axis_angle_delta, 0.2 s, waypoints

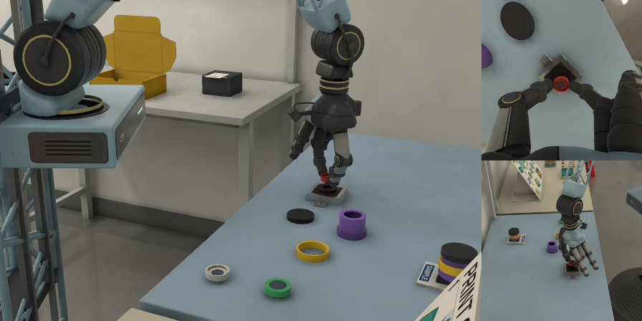R 587 92 62, -1 3 -100, -34 94 3, 27, tips 0 -28 176, 30 113 167, 0 23 178, -30 113 167. Camera 402 -1129 507, 0 94 -33, 100 1 1

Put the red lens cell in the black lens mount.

position: 0.0 0.0 -0.4; rotation: -0.93 -0.37 0.00 1.3; gripper: 1.3; thumb: 0.0 0.3 -0.1; index: 0.0 0.1 -0.1; middle: 0.0 -0.5 -0.1; ring: 0.0 0.1 -0.1
